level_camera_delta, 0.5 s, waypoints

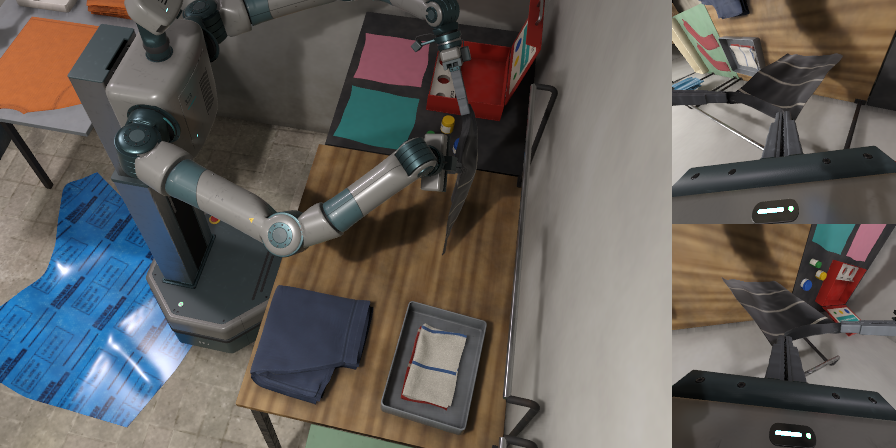R 271 1229 958, 48 74 47, 9 -57 81, 2. L 316 1229 1153, 27 72 -64, 22 60 77, 2. Base. Camera 2436, -2 84 54, 100 2 0

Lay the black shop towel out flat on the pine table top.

R346629534505500518502 L347628535503500519503 B500500500
